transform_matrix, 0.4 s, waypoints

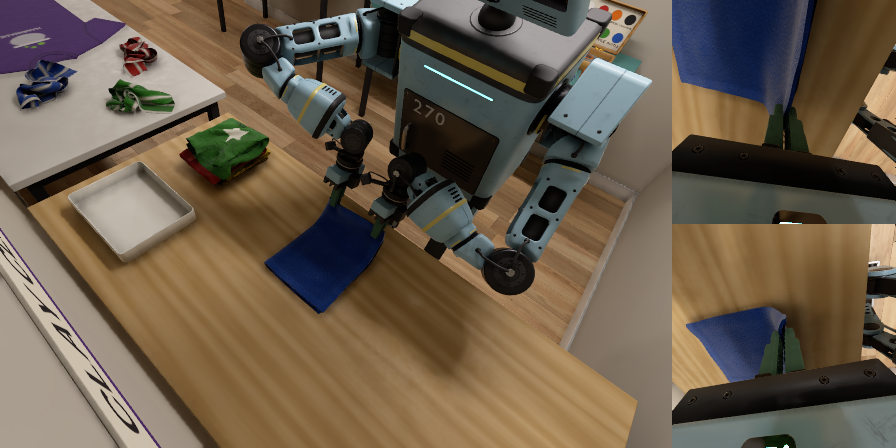R 302 -149 84, 25 0 -97, -97 -1 -25, 5. L 301 5 85, 25 -1 -97, -97 1 -25, 4. Base. Camera 857 271 844, -51 -37 -78, -68 73 10
right matrix: 0.008 -0.969 0.246 0.302 -1.000 -0.009 -0.002 -0.149 0.004 -0.246 -0.969 0.084; gripper: 0.005
left matrix: -0.010 -0.969 0.245 0.301 -1.000 0.008 -0.011 0.005 0.009 -0.245 -0.969 0.085; gripper: 0.004
base: 0.000 0.000 0.000

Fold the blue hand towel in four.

right matrix: 0.002 -0.984 0.178 0.333 -1.000 -0.002 0.002 -0.149 -0.001 -0.178 -0.984 0.112; gripper: 0.006
left matrix: -0.009 -0.985 0.174 0.332 -1.000 0.008 -0.004 0.006 0.002 -0.174 -0.985 0.112; gripper: 0.000
